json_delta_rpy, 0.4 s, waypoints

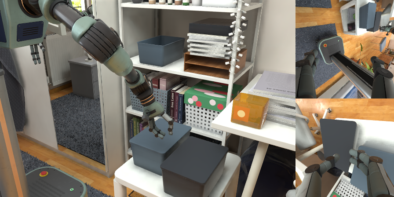R 281 -612 702, 15 -45 -88, -14 87 -47, 23, tips 0 -21 145, 12 19 147, -12 19 147. L 326 231 909, -16 -60 -79, -17 -77 62, 126, tips 0 75 145, 12 -74 147, -12 -74 147. Camera -585 -1107 1282, 76 51 -39, 56 -83 -1

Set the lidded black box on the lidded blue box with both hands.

{"right": {"position": {"x": -28.0, "y": 15.7, "z": -24.3}, "rotation": {"roll": 8.1, "pitch": 5.4, "yaw": -11.3}, "thumb": {"thumb_x": 0.0, "thumb_y": -0.3, "thumb_z": 0.1}, "index": {"index_x": 0.0, "index_y": 0.3, "index_z": 0.1}, "middle": {"middle_x": 0.0, "middle_y": 0.3, "middle_z": 0.1}}, "left": {"position": {"x": -0.1, "y": -0.1, "z": 0.0}}}
